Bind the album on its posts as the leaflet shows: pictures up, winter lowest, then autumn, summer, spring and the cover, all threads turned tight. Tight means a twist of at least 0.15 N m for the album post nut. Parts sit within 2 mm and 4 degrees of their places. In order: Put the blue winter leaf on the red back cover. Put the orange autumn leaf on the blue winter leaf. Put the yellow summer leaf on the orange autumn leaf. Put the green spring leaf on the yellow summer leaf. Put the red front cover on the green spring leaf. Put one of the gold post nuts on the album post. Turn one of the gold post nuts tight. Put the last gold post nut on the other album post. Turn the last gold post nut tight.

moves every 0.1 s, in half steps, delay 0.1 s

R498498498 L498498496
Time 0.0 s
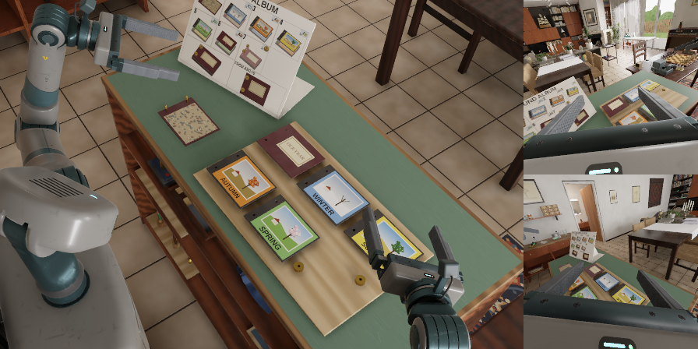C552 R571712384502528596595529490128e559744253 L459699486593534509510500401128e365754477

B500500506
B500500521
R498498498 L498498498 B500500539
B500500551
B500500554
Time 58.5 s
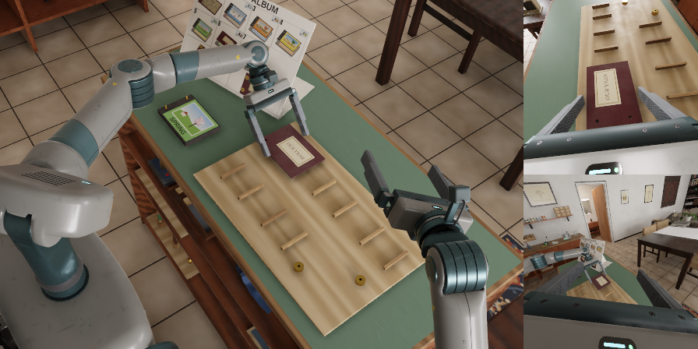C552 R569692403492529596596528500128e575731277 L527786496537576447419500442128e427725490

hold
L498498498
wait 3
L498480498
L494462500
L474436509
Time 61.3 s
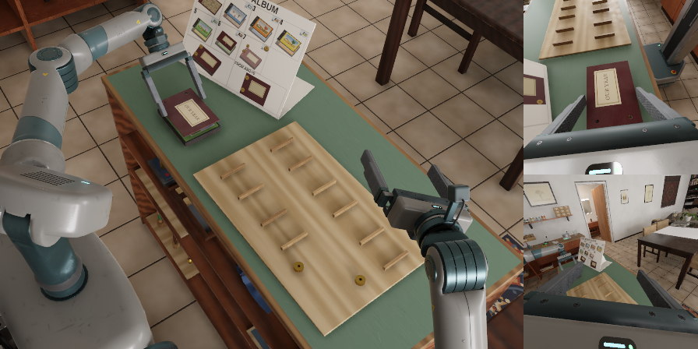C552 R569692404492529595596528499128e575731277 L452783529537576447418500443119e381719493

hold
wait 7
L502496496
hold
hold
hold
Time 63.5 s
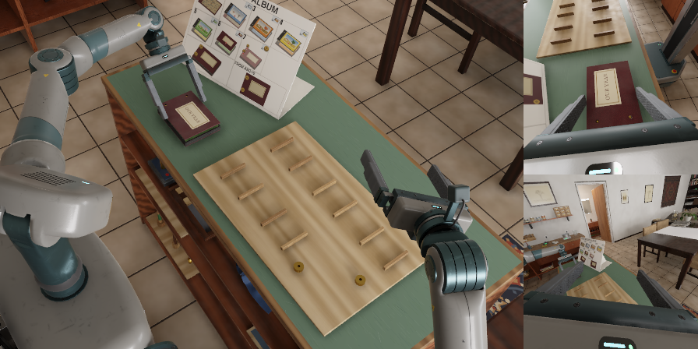C552 R569692404492529595596528500128e575731277 L452785528537576447418500443119e381720493

L500512496
L500510496
hold
L500502498500500500510
hold
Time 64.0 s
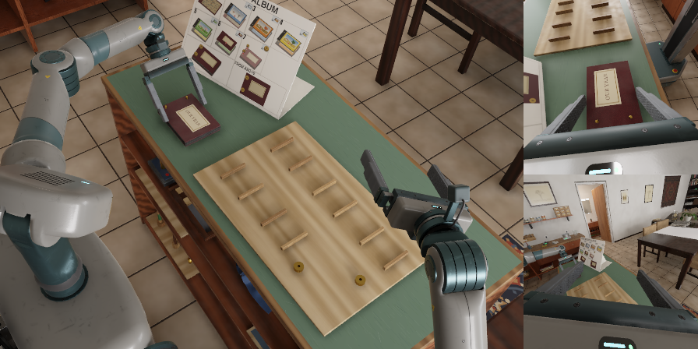C552 R569692404492529595596528500128e575731277 L452787528537576447418500443119e381722493

hold
hold
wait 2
L498476496
L502456492
L517434467
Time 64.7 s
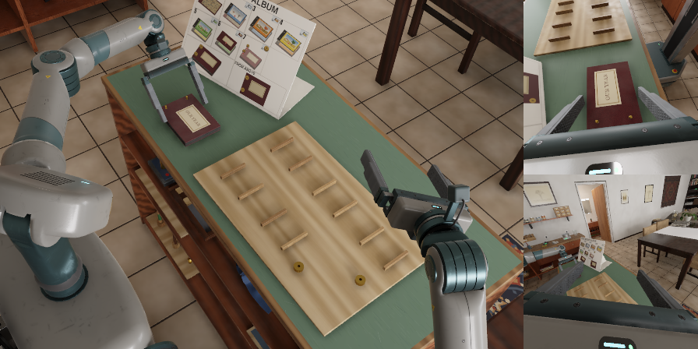C552 R569692404492529595596528499128e575731277 L452786528537576447418500443128e382722493

L536430437502498500500
L555446408502488506500
L567468390504476514500
L575488382505466518500e454482489
L576498378505462520460e470482493
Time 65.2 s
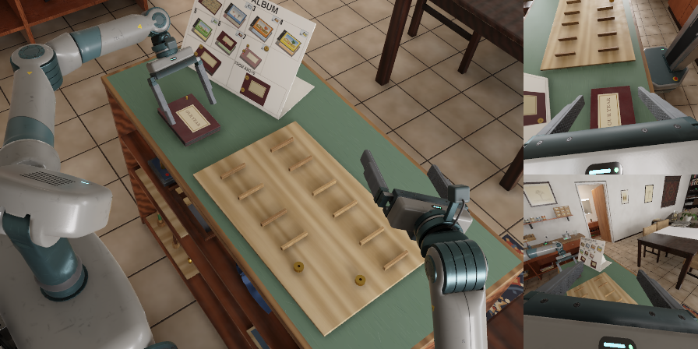C552 R569692404492529596596528500128e575731277 L461776514537579452423497436128e372717492

L576500378505460520460e490486498
L576500376505460520460e504488502
L576500376505460520460
L576500376505460520463
L574500378505462520500
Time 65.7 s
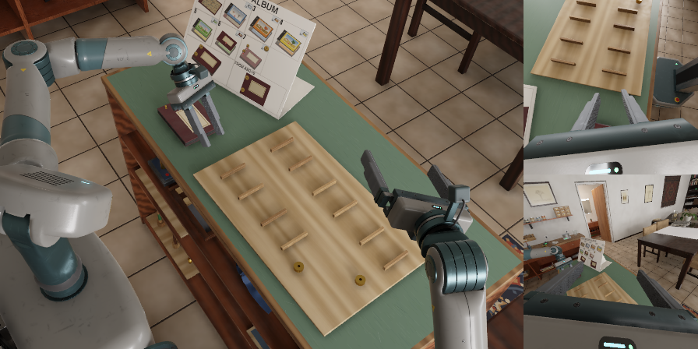C552 R569692404492529595596528500128e575731277 L477777489536587466445490417042e369713491

L574500378505462520500
L572500378505462520500e601494517
L574498378505460520500e619488517
L572498378505460520500e632488512
L570500378505460520500e646490506
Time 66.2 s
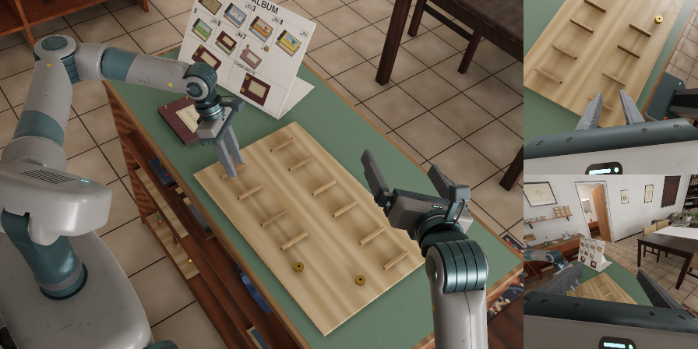C552 R569692404492529595596528500128e575730277 L493777464530593479471487405042e386712494

L571498380505460520500e662484495
L571500380505460520500
L570500378505460520500
L570500378507462520500
L568500378507462522500
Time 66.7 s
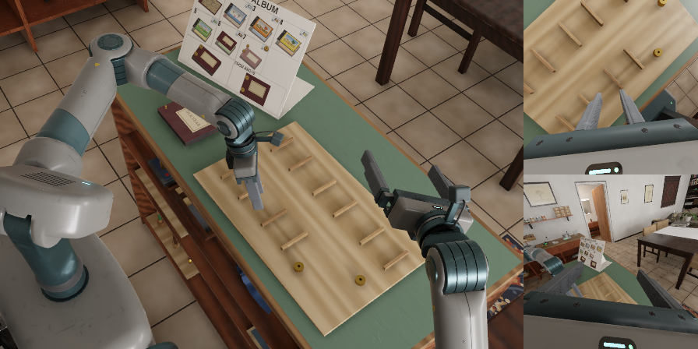C552 R569692403492529596596528499128e575731277 L508778439521597489501489401042e418709493

L568498378507462522500
L568498378505460522500e676482415
L568500378505460520500
L565504384505462518500
L557512394504466516500
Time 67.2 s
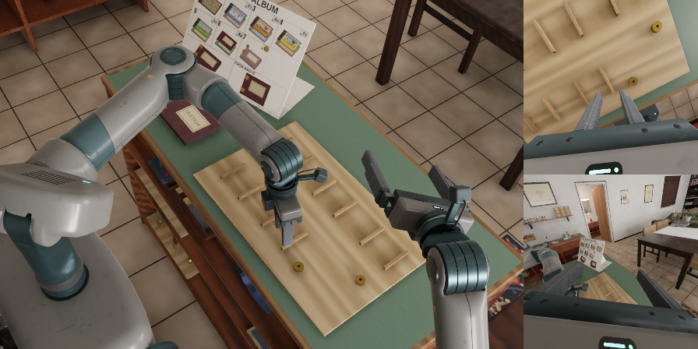C552 R569692403492529596596528500128e575730277 L522778414507600497530496405042e455706479

L542522421504478512500
L525530449502488506500
L509528476
L502520492
hold
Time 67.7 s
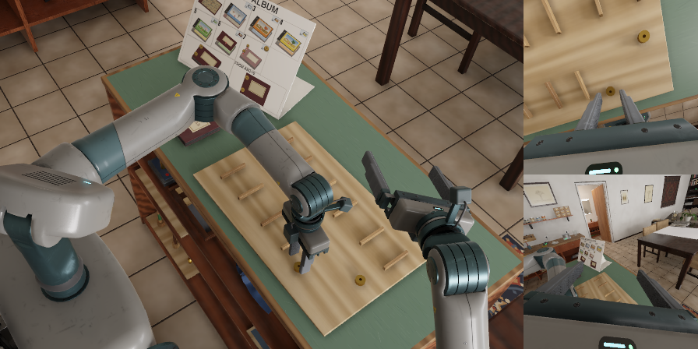C552 R569692403492528596596528500128e575730277 L530783401500600500542500409042e473708464

hold
hold
L498498500500500500500
hold
hold
hold
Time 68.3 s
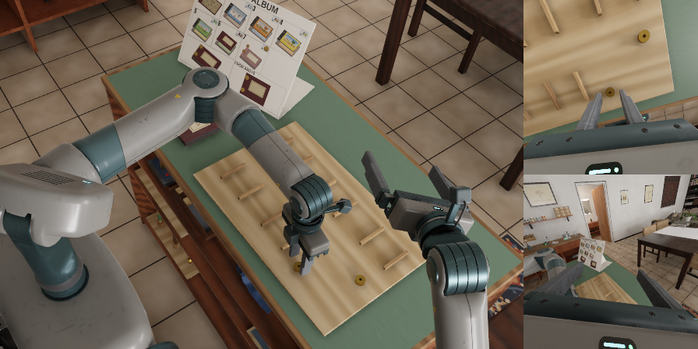C552 R569692403492528596596528500128e575730277 L530784401500600500542500409042e474709464

L498498500
hold
L496500502
L496500504
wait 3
L498512502
L500526502
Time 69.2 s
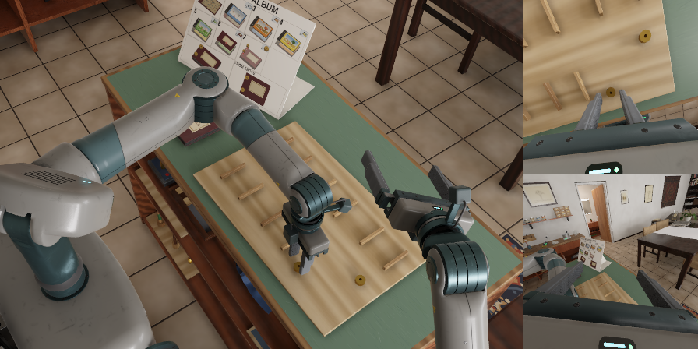C552 R569692403492528596596528500128e575730277 L530784401500600500542500409042e473709464

L500532502
L498530502
L496520502
L496512500
L498504500
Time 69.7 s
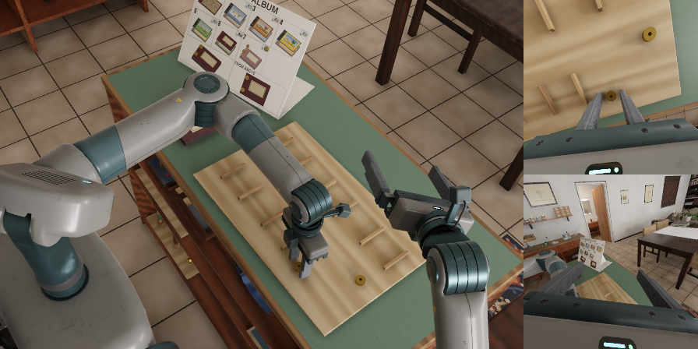C552 R569692403492528596596528500128e575730277 L530789402500600500542500409042e473712464

hold
hold
L498498500500500500475
hold
hold
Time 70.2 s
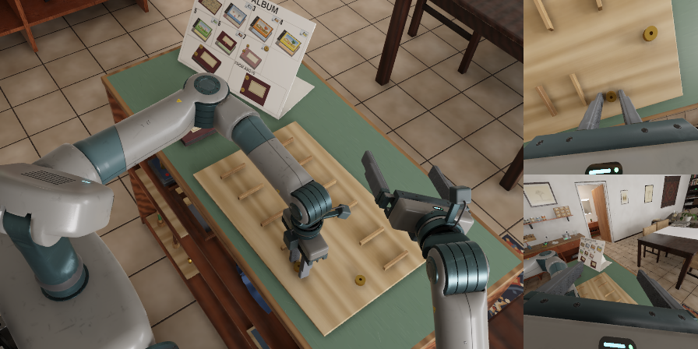C552 R569692403492528596596528500128e575730277 L530790402500600500542500409025e473713464

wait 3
L496478500500500498490
L494458504500498500500
L485430524500488500500
L471420549500478500500
L454434579500466500500
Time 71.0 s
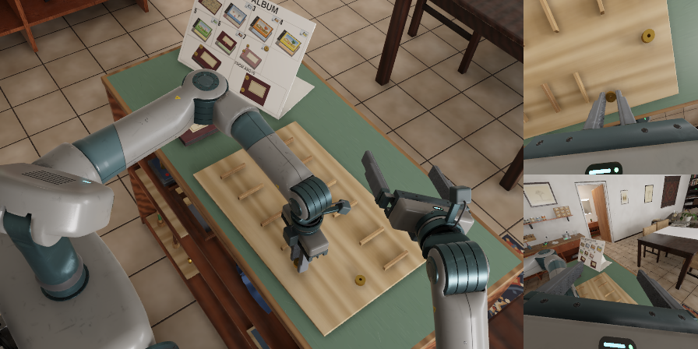C552 R569692403492528596596528500128e575730277 L530785403500600500544500410024e473710465

L439460604500458500500
L431486618500452502500
L430496622500452500500
L430502622500450500500e388496565
L430502624500452500500
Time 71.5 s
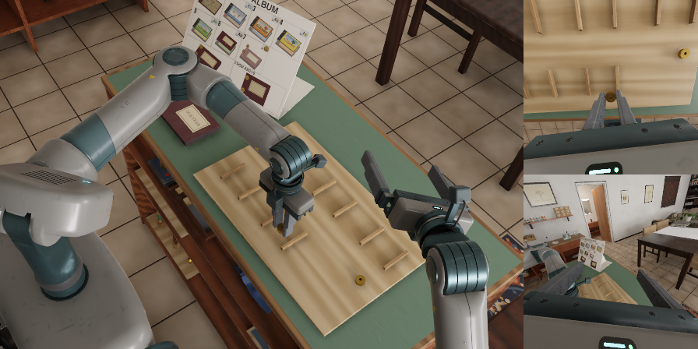C552 R569692403492528596596528500128e575730277 L519777423500600500568500426024e455705479

L430502624500450502500
L430502624500450502500
L430504624500450502500
L430504624500452500500
L430502624502452500500
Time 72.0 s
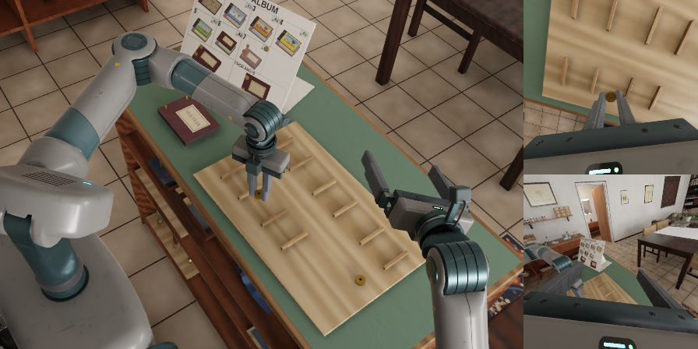C552 R569692403492528596596528500128e575731277 L505778449500600500589500455024e430705490

L430502624502452500500e395500521
L430502624502450500500e402498515
L430502624500450500500e404500511
L430502622500450500500e412502507
L430502624500450500500e420504504
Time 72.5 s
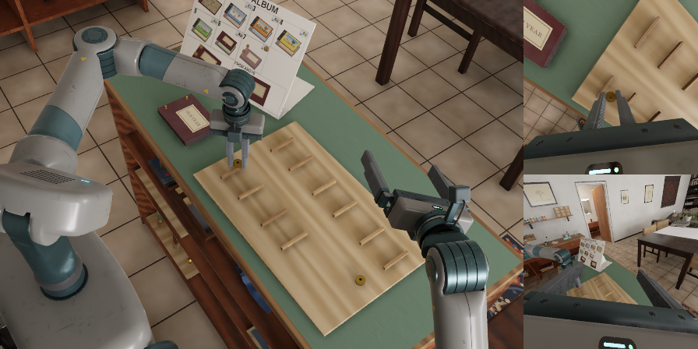C552 R569692403492529596596528500128e575730277 L491779475500600500599500489024e408705495

L430502622502450502500e428500498
L430502622502452502500
L432502622502452500500
L432500622502452500500
L432502622502450500500
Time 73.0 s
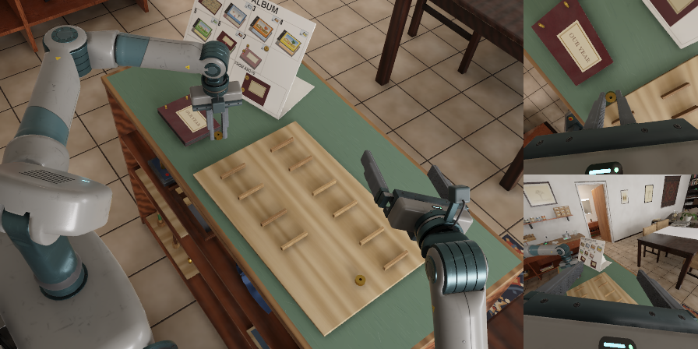C552 R569692403492529596596528500128e575730277 L477779500500600499597500524024e391706495

L430502622502450500500
L430502622502450500500
L431502620502452500500
L437502610502456502500e496498500
L447500596502464502500
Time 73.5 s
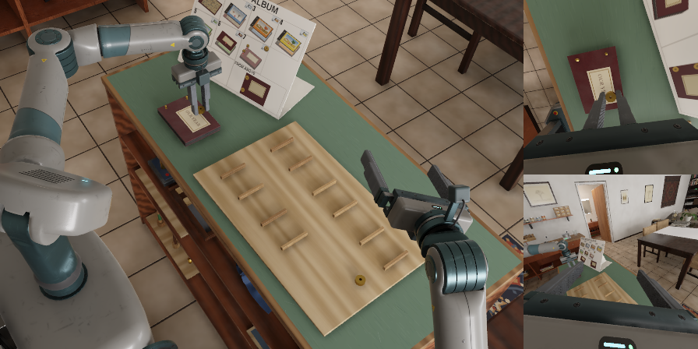C552 R569692404492529595596528500128e575730277 L463780526500600499583500557024e383707494

L460498573502478500500
L472498553
L481498533502496500500
L488498516
hold
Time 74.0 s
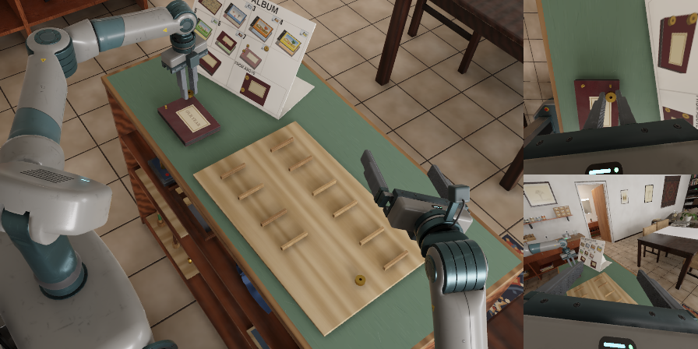C552 R569692404492529595596528499128e575730277 L454781542500600499572500569024e383707494

hold
hold
L500496498
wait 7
L500496496
hold
hold
hold
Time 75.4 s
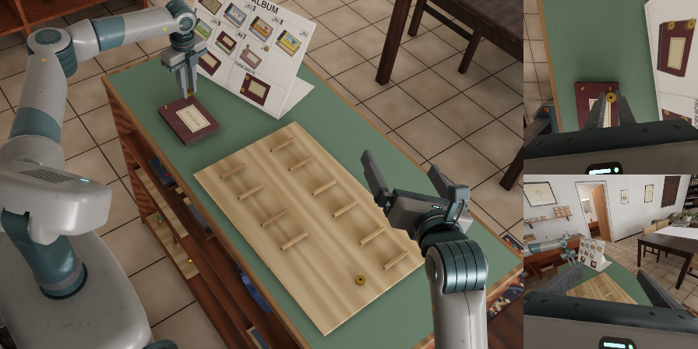C552 R569692404492529595596528500128e575730277 L454781543500600500572500569024e383707494

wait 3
L498498498
L496502500
L494504502
L492506502
L492506504
L492506504
L494506504
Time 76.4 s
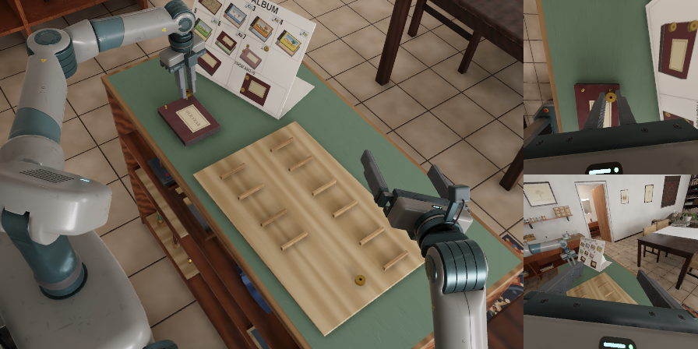C552 R569692404492529595596528500128e575730277 L453782543500600500572500570024e383707494

L494506502
L496508500
L498508498
L498510498
L500510498
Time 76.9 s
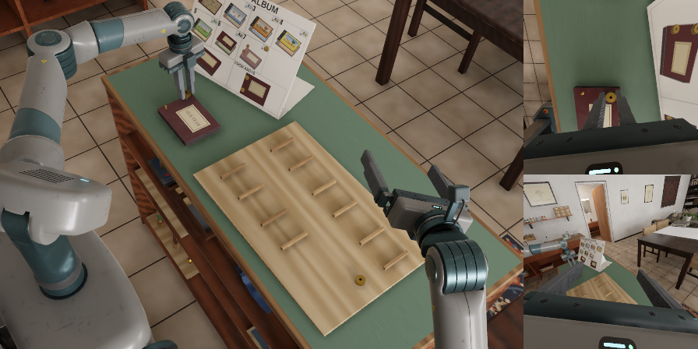C552 R569692404492529595596528500128e575730277 L452784544500600500572500570024e383708494

L500510498
L500510498
L500506498
hold
hold
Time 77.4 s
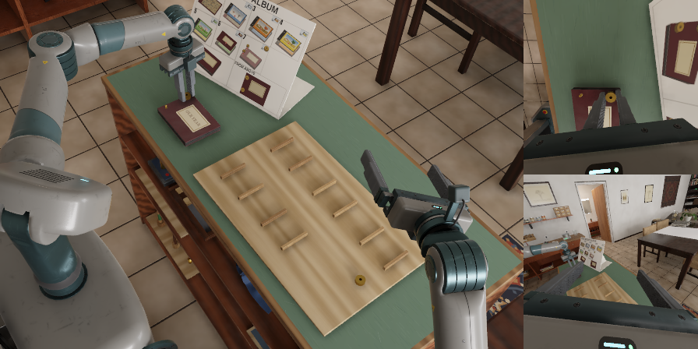C552 R569692404492529595596528500128e575730277 L452787544500600500572500570024e383709494

hold
L500502498500544502507
L500502498500588502500
L500502498500624500500
L500502498500634500500
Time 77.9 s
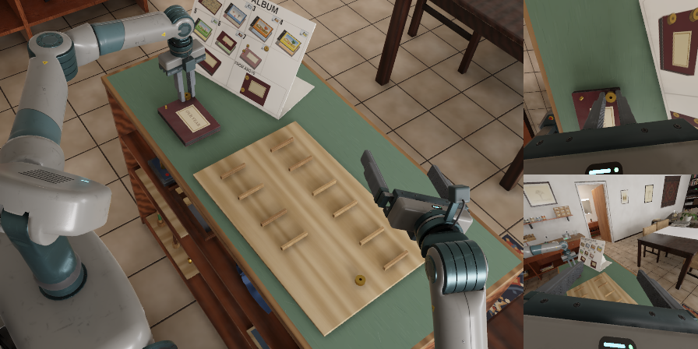C552 R569692403492529596596528500128e575730277 L452787544500600500584500555025e383709494

L500502498500638500500e508498502
L500502498500638500500
L500502498500638500500
L500502498500638500500
L500502498500638500500
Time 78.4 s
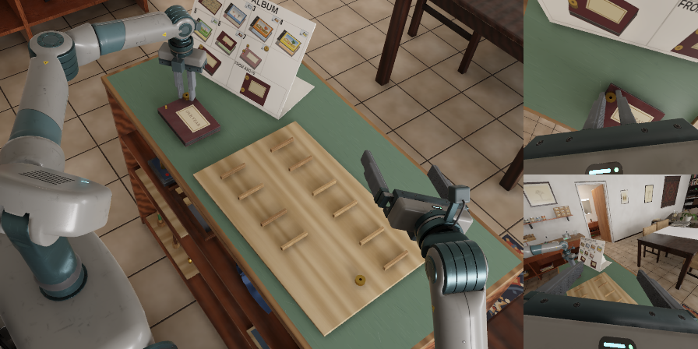C552 R569692403492529596596528500128e575731277 L452787544500600500593500462025e384709494

L500502498500638500500
L500502498500638500500
L500502498500638500500e508498502
L500502496500638500500
L498502496500638500500
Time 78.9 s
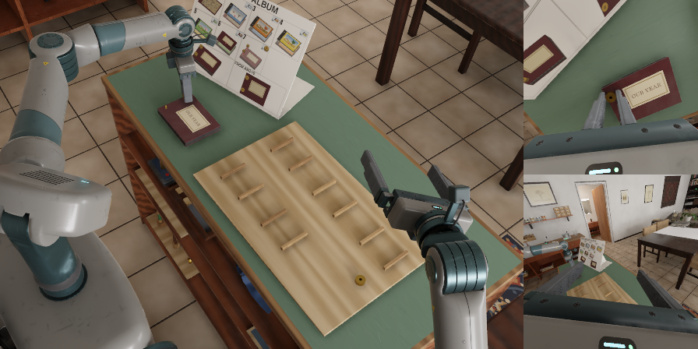C552 R569692403492529596596528500128e575730277 L452787544500600500520500402025e383710494

L498502496500640500500
L498502498500640500500
L498502498500640500500
L498502498500638500500
L498502498500638500500e508500502
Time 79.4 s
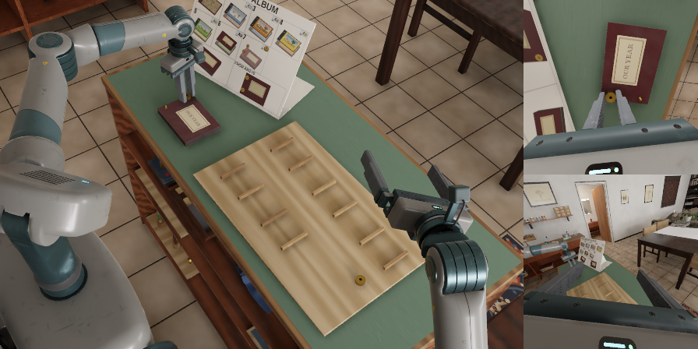C552 R569692403492529596596528500128e575731277 L452787544500600500429500430025e383710494

L498502498500638500500
L498502498500638500500
L498502498500638500500
L498502498500638500500
L498502498500632500500
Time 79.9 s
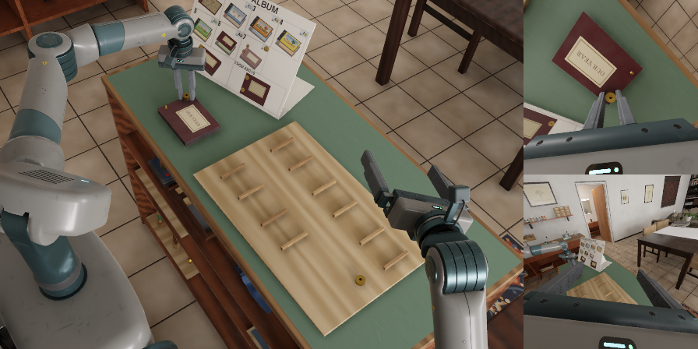C552 R569692403492529596596528500128e575730277 L452787544500600500402500520025e383710494

L498502498500594500500
L500502498500552500500
hold
hold
hold
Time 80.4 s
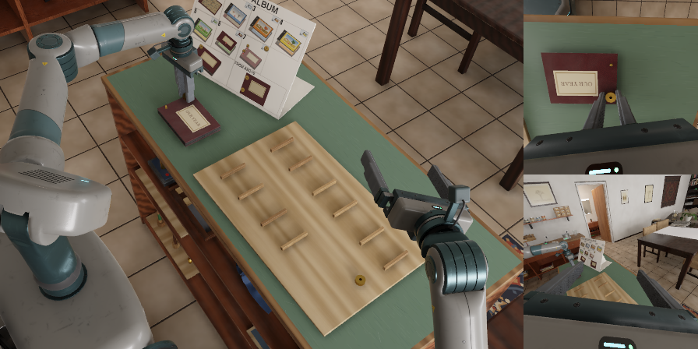C552 R569692403492529596596528500128e575730277 L452787544500600500431500572025e383710494

hold
L500498498
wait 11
L500498498500500500510
L500498498500500500508
hold
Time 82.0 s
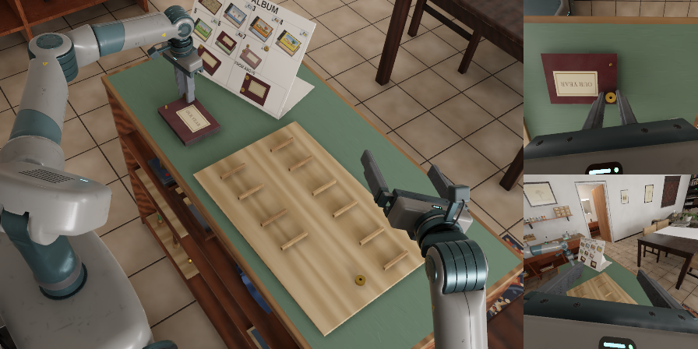C552 R569692404492529595596528500128e575730277 L452787544500600500431500573035e383710494

hold
L498496498500496500500
L498498498502458500500
L498500498502414500500
L498500496502378500500
L498498496500362500500
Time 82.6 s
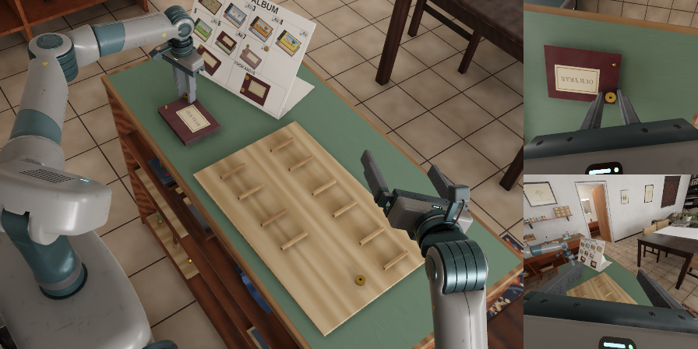C552 R569692404492529595596528500128e575730277 L452787544500600500419500558033e383710494

L498498496500356500500
L500496498500356500500
L500498498500356500500e510498502
L500496498500356500500
L500496498500354498500
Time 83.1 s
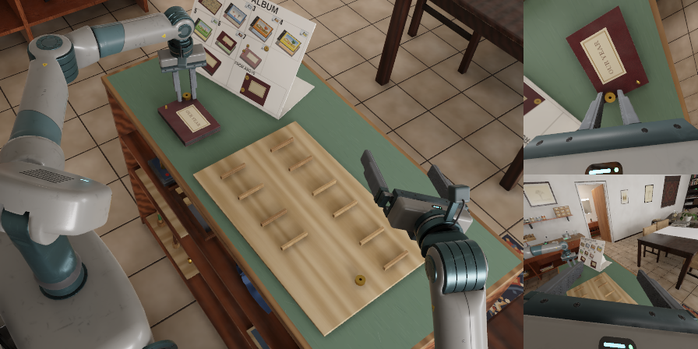C552 R569692404492529595596528499128e575730277 L452787544500600500407500462033e383711494

L500496498500354498500
L498496498500354500500
L498496498500356500500
L500498498500356500500e508494502
L500496498500356500500
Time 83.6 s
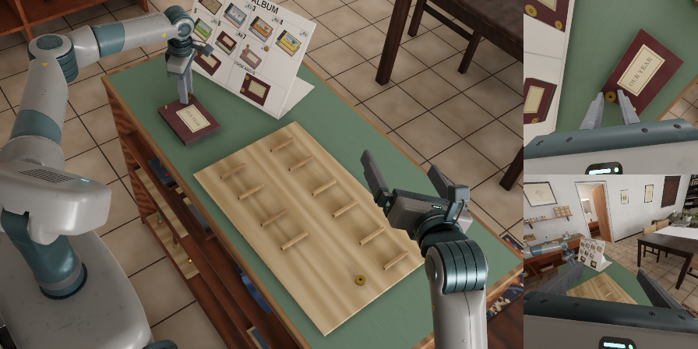C552 R569692404492529595596528500128e575730277 L452787544500600500486500401033e383711494

L500496498500354500500
L500496496500354500500
L500496496500354500500
L498496498502356500500
L498496498502356500500
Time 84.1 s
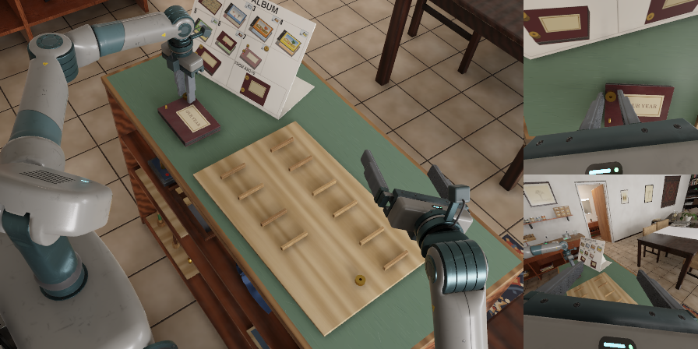C552 R569692404492529595596528499128e575730277 L452787544500600500578500438033e383710494

L500496498500356500500
L500496498500356500500
L500496498500356500500e510496502
L500498498500354500500
L500498496500354500500
